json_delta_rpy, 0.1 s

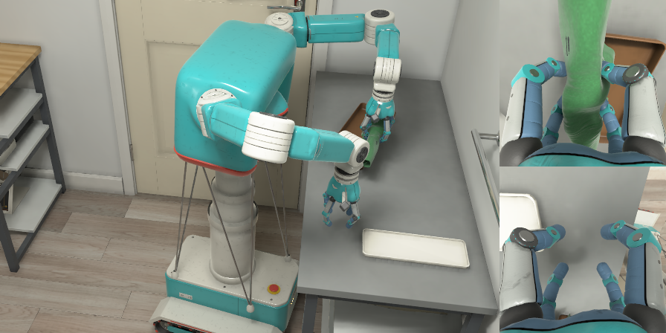R 391 -283 88, 0 -2 -100, -83 56 -1, 55, tips 0 -34 124, 35 0 123, 0 35 123, -35 0 123. L 423 80 123, 0 0 -100, -74 -67 0, 42, tips 0 29 124, 28 0 123, 0 -27 123, -27 0 123. Base. Camera 514 -1454 1114, -24 76 -60, 95 32 2

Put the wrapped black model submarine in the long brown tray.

{"left": {"position": {"x": 0.2, "y": 21.9, "z": -0.2}, "rotation": {"roll": 0.1, "pitch": 0.1, "yaw": -1.1}, "grip": 0.22}}
